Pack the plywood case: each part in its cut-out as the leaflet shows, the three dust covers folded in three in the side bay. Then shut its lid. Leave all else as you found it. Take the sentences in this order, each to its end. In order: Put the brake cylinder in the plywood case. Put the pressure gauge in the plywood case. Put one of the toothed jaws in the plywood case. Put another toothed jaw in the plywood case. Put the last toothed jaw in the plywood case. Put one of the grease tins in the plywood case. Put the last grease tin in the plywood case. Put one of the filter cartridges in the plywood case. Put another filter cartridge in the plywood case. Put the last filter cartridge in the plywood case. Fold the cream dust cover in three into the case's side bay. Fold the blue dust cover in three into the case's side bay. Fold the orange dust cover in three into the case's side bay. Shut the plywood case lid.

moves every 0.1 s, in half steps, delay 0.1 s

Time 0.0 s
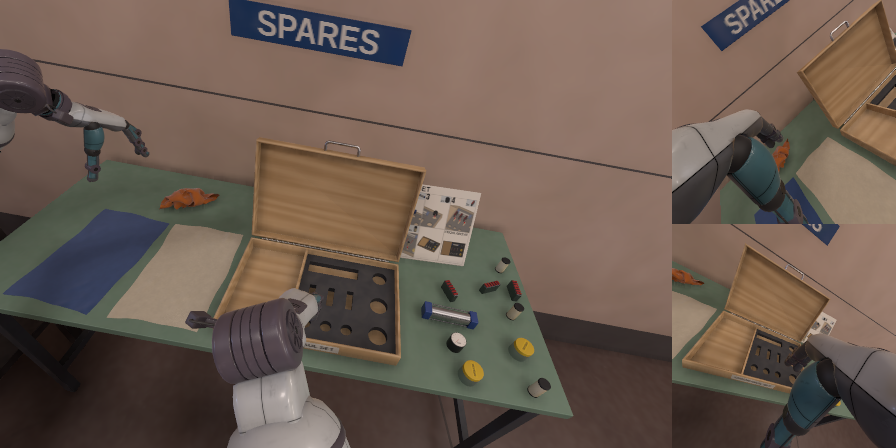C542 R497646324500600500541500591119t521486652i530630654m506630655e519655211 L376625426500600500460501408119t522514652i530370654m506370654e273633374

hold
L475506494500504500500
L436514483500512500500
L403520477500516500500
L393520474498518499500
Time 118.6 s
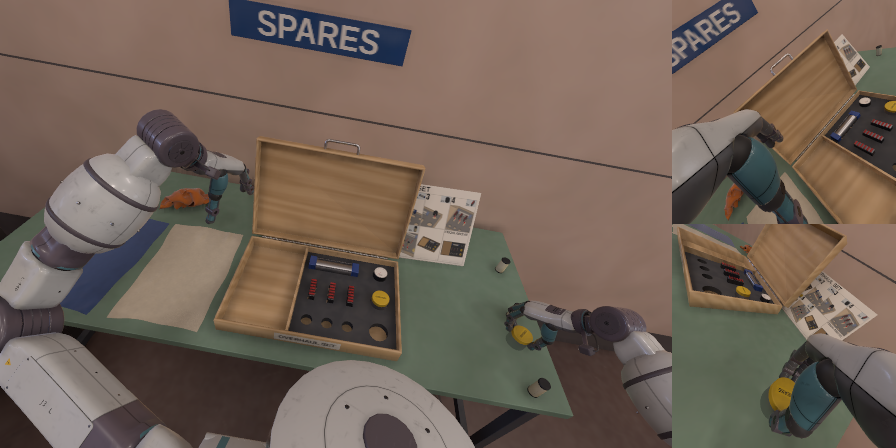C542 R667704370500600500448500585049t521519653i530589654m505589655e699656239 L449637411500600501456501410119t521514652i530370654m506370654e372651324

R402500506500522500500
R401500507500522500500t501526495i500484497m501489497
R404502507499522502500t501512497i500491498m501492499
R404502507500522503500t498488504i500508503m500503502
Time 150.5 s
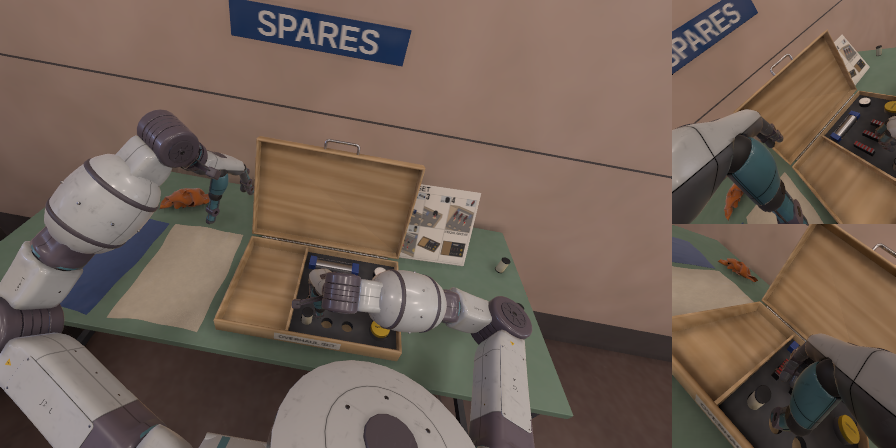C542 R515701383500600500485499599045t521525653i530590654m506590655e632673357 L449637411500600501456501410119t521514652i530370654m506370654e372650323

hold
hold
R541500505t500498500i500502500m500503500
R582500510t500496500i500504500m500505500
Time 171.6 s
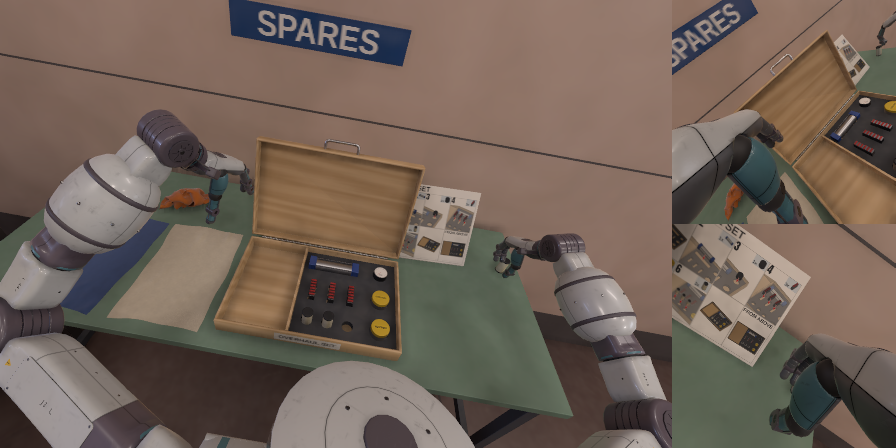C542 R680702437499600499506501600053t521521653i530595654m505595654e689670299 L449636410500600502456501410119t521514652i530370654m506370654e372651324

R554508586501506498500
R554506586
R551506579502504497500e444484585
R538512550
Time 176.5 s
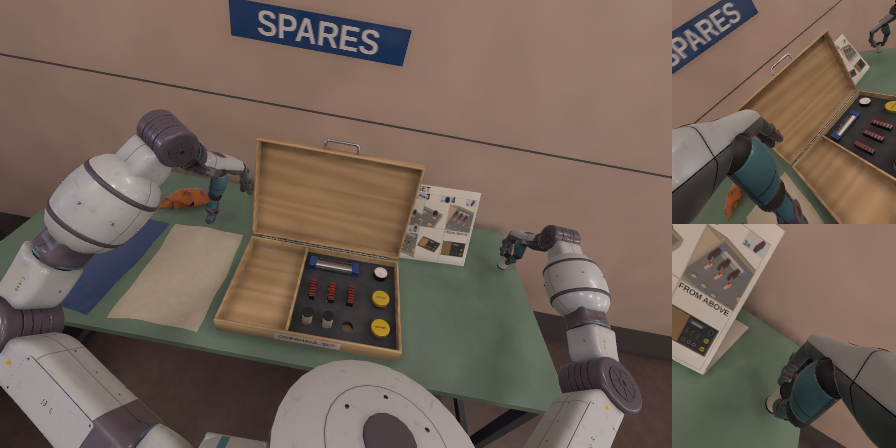C542 R696710456500600500510500599023t522537653i530581654m505582654e677671319 L449637411500600501456501410119t521514652i530370654m506370654e372651324

R474468464t500508498i500495499m501496499
R475468467t500509498
R470470466i500494498
R451480462499498502500
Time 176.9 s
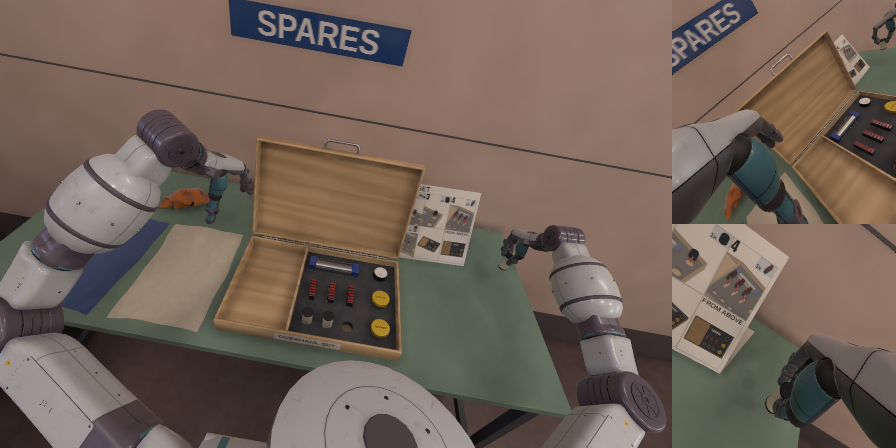C542 R692704449500600500511500599023t522537653i530580655m506582655e681671313 L449637411500600501456501410119t521514652i530370654m506370654e372651323

R430490454499496502500m500496498
R417496450499494502500e524498453
R416496449
R416496449499496502500
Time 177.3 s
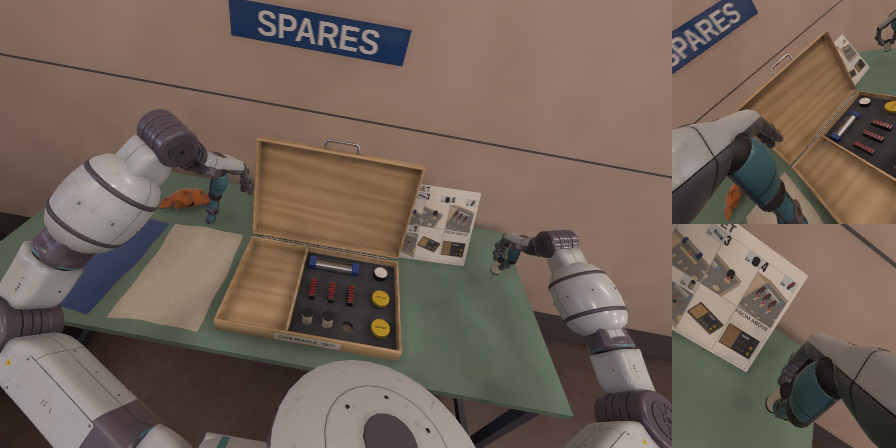C542 R675702438500600500508500600023t522537653i530580654m506582654e688670301 L449636411500600501456501410119t521514652i530370654m506370654e372650323

R415498451497494500500
R416496452
R416496452499496502500
R417496450499496502500e510494475
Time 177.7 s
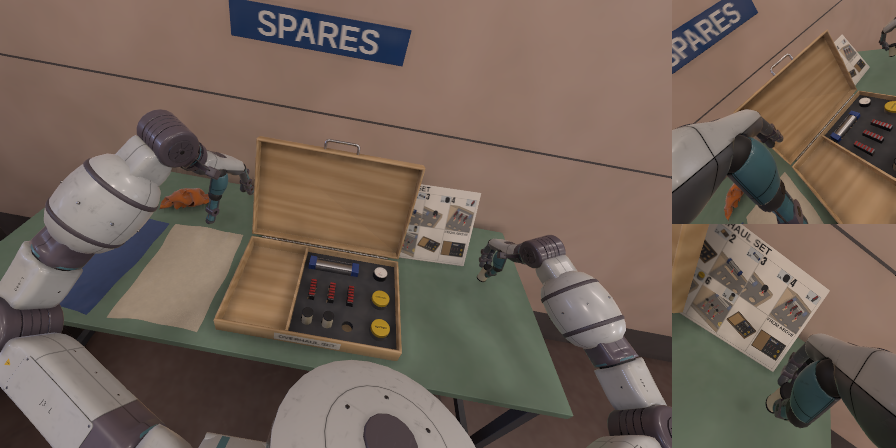C542 R660701429501600500505500600023t522537653i530580654m506582654e690671296 L449637411500600501456501410119t521514652i530370654m506370654e372650323

R416496449499494502500e508490481
R416496449499494502500
R415496451
R416496452499496502500
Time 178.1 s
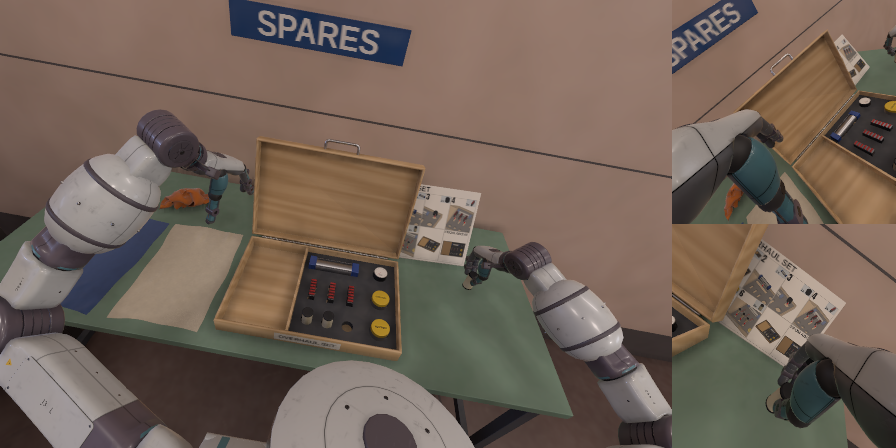C542 R642700418501600501502499600023t522537653i530580654m506582654e692670291 L449637411500600501456501410119t521514652i530370654m506370654e372651324

R416496452499494502500
R415496451
R415496451497496500500e499494504
R416496452497494500500
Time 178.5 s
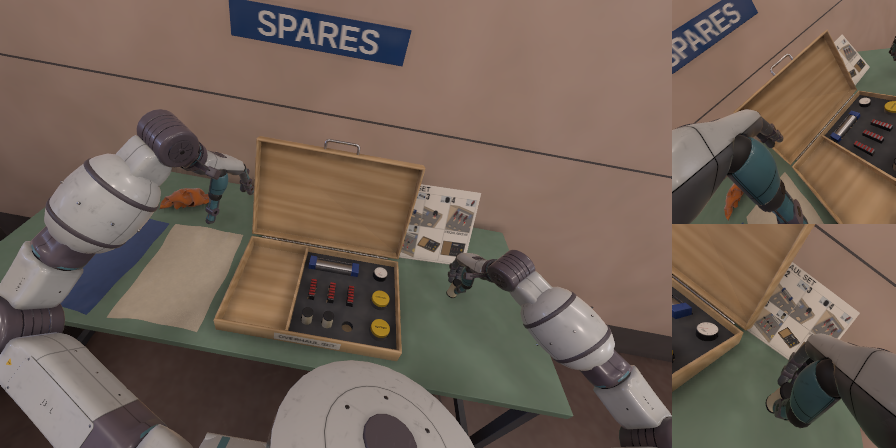C542 R624699407500600501499499600023t522537653i530580654m506582654e692670290 L449637411500600501456501410119t521514652i530370654m506370654e372651324

R417494450
R416496449499496502500
R416496452499496502500
R416496452500494500500
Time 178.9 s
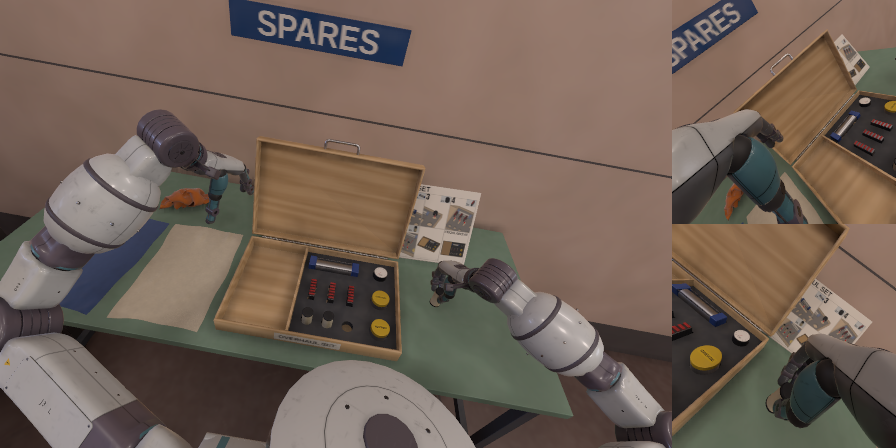C542 R607698397500600501496499600023t522537653i530580654m506582654e691670293 L449637411500600501456501410119t521514652i530370654m506370654e372650323

R416496452498494499500e487496535
R410498460497494500500e478496551
R406500469497494500500e473500562
R404502475499494502500e465504569
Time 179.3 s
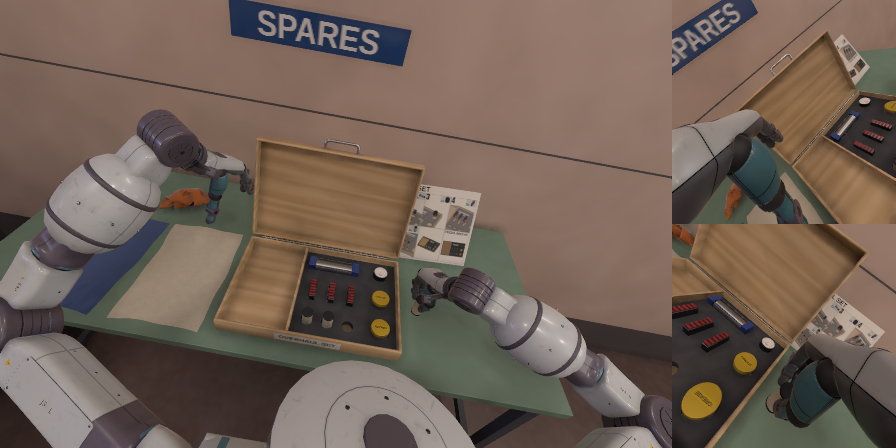C542 R588698387500600500492500600023t522537653i530580654m506582654e688669301 L449637411500600501456501410119t521514652i530370654m506370654e372651324

R404502475500494500500e460504572
R406502474500494500500e452504576
R406502474498494499500e451504578
R406502474497494500500e447502577
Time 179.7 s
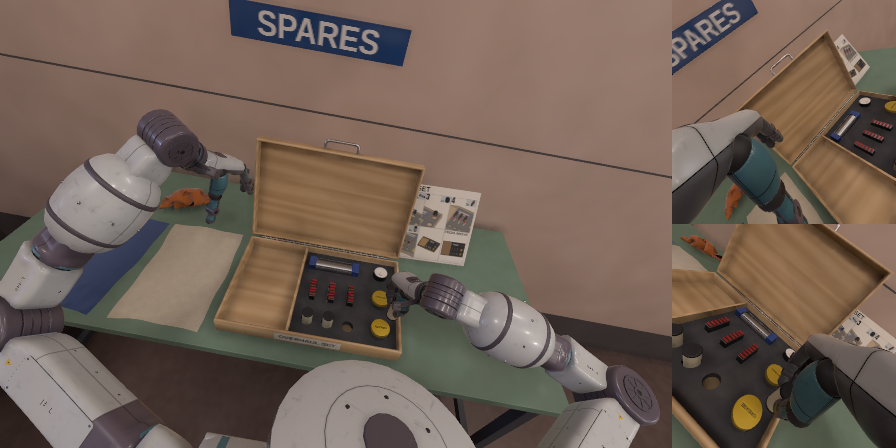C542 R568698382500600500488500599023t522537653i530580654m506582654e679670316 L449637411500600501456501410119t521514652i530370654m506370654e372650323

R406502477499494502500e441500575
R418510487500496500500e441504568
R433520501e446510557
R441524507e449514550
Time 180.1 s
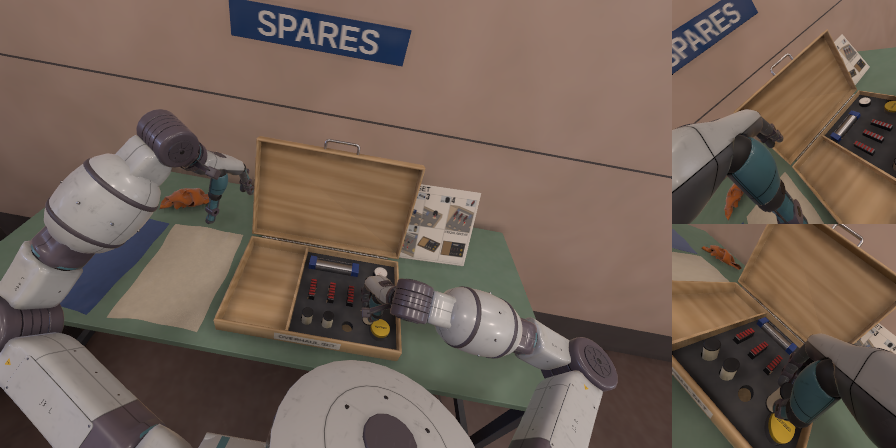C542 R550700378500600500484500599023t522537653i530580654m506582654e667671332 L449637411500600501456501410119t521514652i530370654m506370654e372650324

R444524506t500507498i500497499m500497499e453514545
R460522504
R480522503
R494522501i500497500
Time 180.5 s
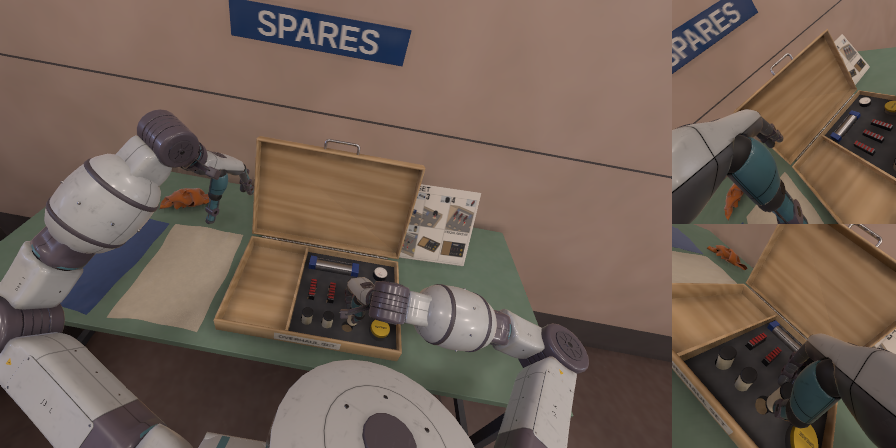C542 R540705379500600499484501599023t522537653i530580654m505582654e657674341 L448637411500600501456501410119t521514652i530370654m506370654e372651324

R497520500
R497512500
hold
hold
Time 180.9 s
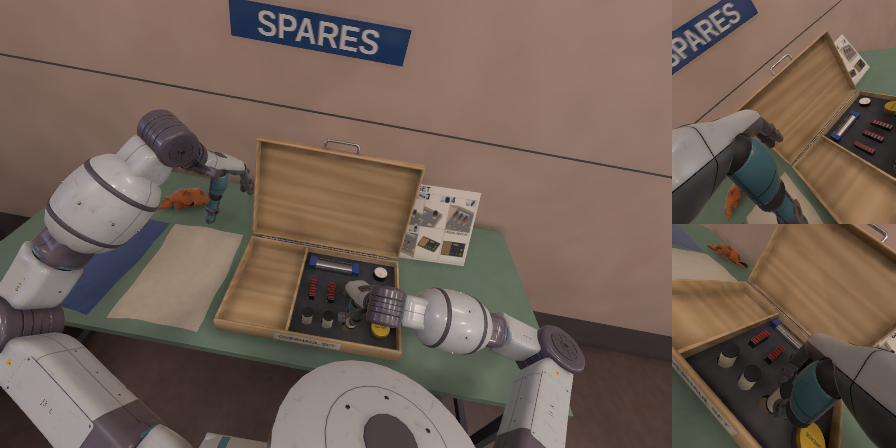C542 R539708379500600500484500599023t522537653i530580655m505582654e657676341 L449637411500600501456501410119t521514652i530370654m506370654e372651324

hold
R498510499
R496518499
R494514501
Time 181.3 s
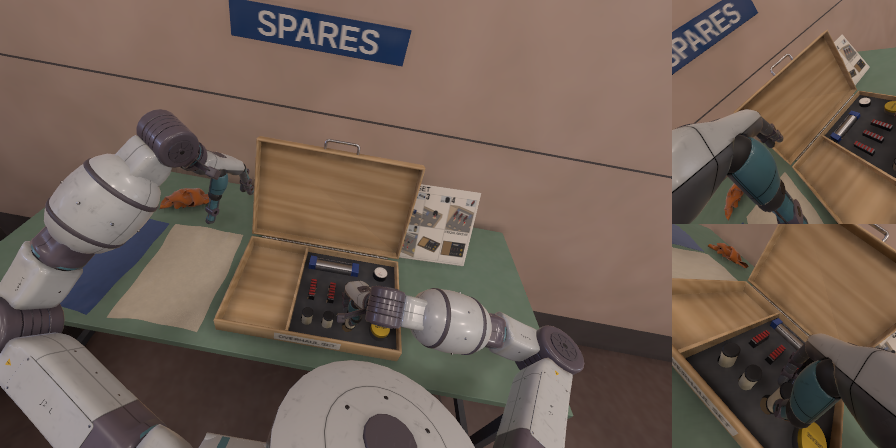C542 R539710379500600500484500599023t522537653i530580655m505582654e656677341 L449637411500600501456501410119t521514652i530370654m506370654e372651324

hold
R500500500
hold
hold
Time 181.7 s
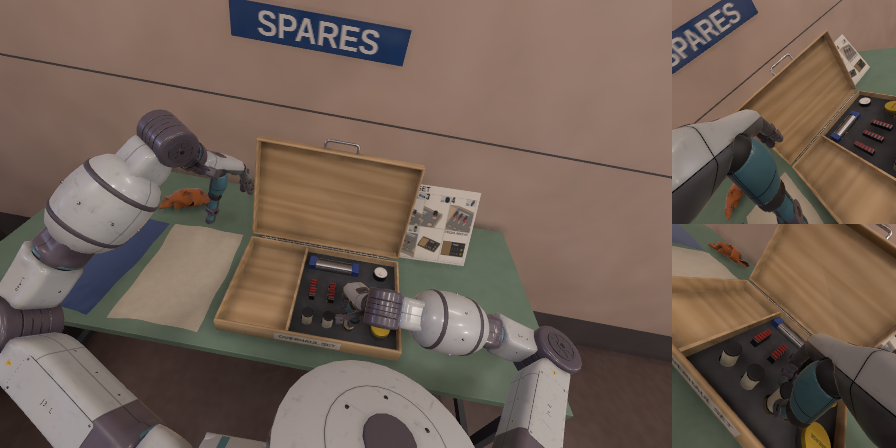C542 R539711379500600500484500599023t522537653i530580655m505582654e656678341 L449637411500600501456501410119t521514652i530370654m506370654e372651324

hold
R498500499503500502500
R498500496506500502500
R499500494508500503500
R497500493506500505500
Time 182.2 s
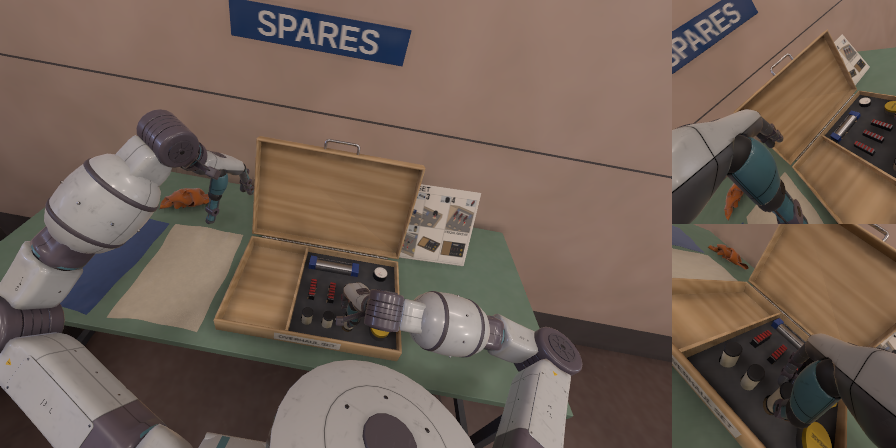C542 R539711379499600502484498599023t522537653i530580655m505582654e657678341 L449637411500600501456501410119t521514652i530370654m506370654e372651324

hold
hold
hold
R498502499
R497502500
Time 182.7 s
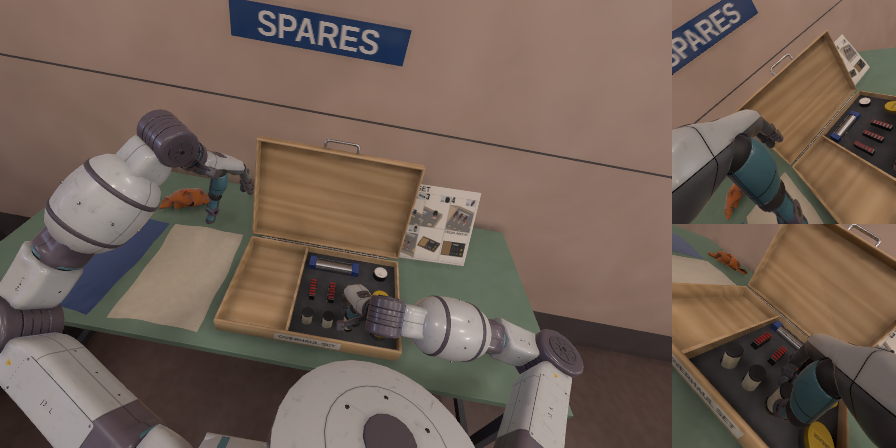C542 R538711378497600505484495599023t522537653i530580655m505582654e657679340 L449637411500600501456501410119t521514652i530370654m506370654e372651324

R497502500
R500502500
R500504500
R500506500
